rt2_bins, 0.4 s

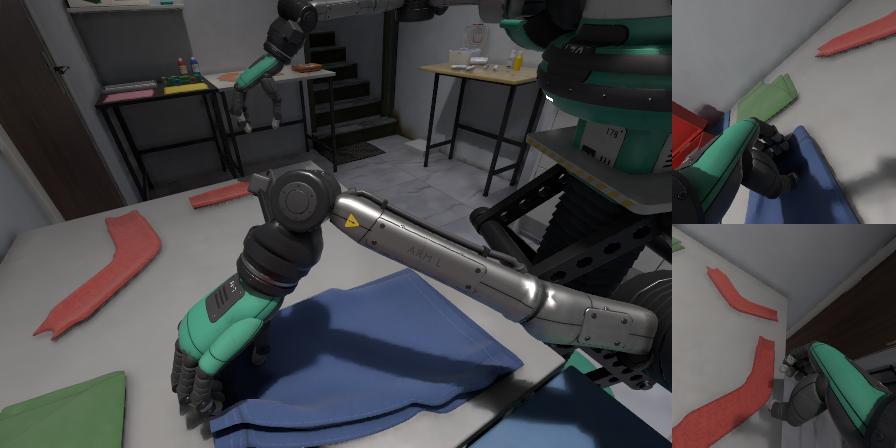R 617 -202 299, 0 0 -100, 98 18 0, 44, tips 15 17 124, 21 76 125, 4 77 125, -12 77 122, -28 78 109. L 579 272 163, 1 0 -100, -89 -46 -1, 37, tips 15 -22 125, 21 -73 126, 4 -73 125, -13 -73 121, -28 -74 109. Base. Camera 450 467 487, 2 -82 -57, -100 1 -5

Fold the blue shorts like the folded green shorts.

0 128 128 128 128 128 128 138 128 128 128 128 128 128 128 128 128 128 128 128 128 128 128 125 127 128 128 128 128 194 128 124 128 128 133 128 128 132 128 128 133 128 128 133 128 128 128 128
